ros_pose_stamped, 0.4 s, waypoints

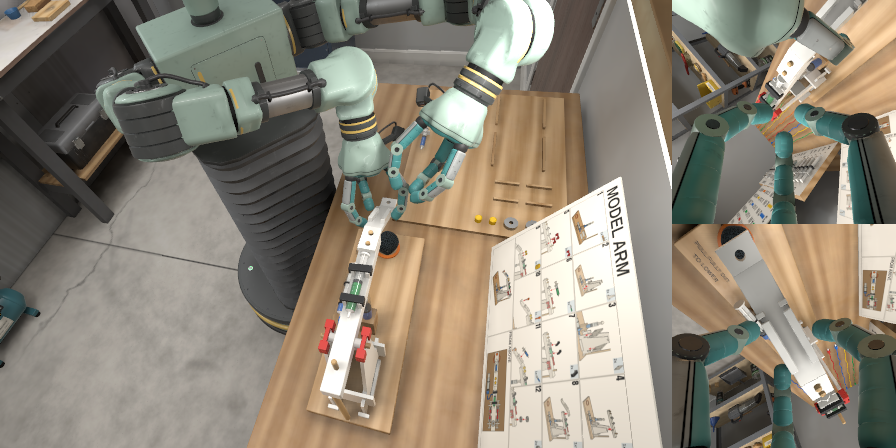R 514 76 216, 37 -12 -92, 90 -20 39, 51, tips 0 -33 147, 32 19 147, -27 14 146. L 582 103 329, 6 -69 -72, -28 68 -68, 24, tips 0 20 146, 18 -10 147, -17 -10 146. Base. Camera 896 -140 799, -56 20 -81, 50 85 -13
right_pose: {position: {x: 0.5137, y: 0.0757, z: 0.2157}, orientation: {x: 0.768, y: 0.609, z: 0.112, w: 0.166}}
right_gripper: {position: 0.0510}
right_thumb: {thumb_x: 0.0000, thumb_y: -0.0331, thumb_z: 0.1466}
right_index: {index_x: 0.0316, index_y: 0.0192, index_z: 0.1473}
right_middle: {middle_x: -0.0272, middle_y: 0.0136, middle_z: 0.1457}
left_pose: {position: {x: 0.5817, y: 0.1035, z: 0.3295}, orientation: {x: 0.145, y: -0.915, z: 0.375, w: 0.025}}
left_gripper: {position: 0.0237}
left_thumb: {thumb_x: 0.0000, thumb_y: 0.0198, thumb_z: 0.1464}
left_index: {index_x: 0.0175, index_y: -0.0103, index_z: 0.1468}
left_middle: {middle_x: -0.0168, middle_y: -0.0097, middle_z: 0.1461}
base: {forward: 0.0000, left: 0.0000, turn_left: 0.000}

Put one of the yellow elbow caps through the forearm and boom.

right_pose: {position: {x: 0.5127, y: 0.0764, z: 0.2187}, orientation: {x: 0.768, y: 0.609, z: 0.113, w: 0.166}}
right_gripper: {position: 0.0541}
right_thumb: {thumb_x: 0.0000, thumb_y: -0.0355, thumb_z: 0.1465}
right_index: {index_x: 0.0309, index_y: 0.0175, index_z: 0.1469}
right_middle: {middle_x: -0.0299, middle_y: 0.0169, middle_z: 0.1462}
left_gripper: {position: 0.0242}
left_thumb: {thumb_x: 0.0000, thumb_y: 0.0195, thumb_z: 0.1464}
left_index: {index_x: 0.0176, index_y: -0.0104, index_z: 0.1460}
left_middle: {middle_x: -0.0163, middle_y: -0.0100, middle_z: 0.1455}
base: {forward: 0.0001, left: 0.0000, turn_left: 0.000}
